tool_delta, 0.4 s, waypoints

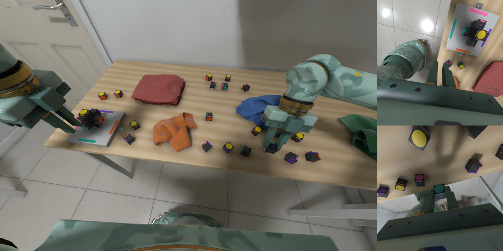R 267 368 175, -9 91 -41, 98 0 -21, 26. L -299 265 180, 0 100 -1, 13 1 99, 12. Base. Head 3 56. Camera 447, 0 83 56, 100 0 0

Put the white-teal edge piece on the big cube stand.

R509425469460500414474 L500500500500500500500 B500500500
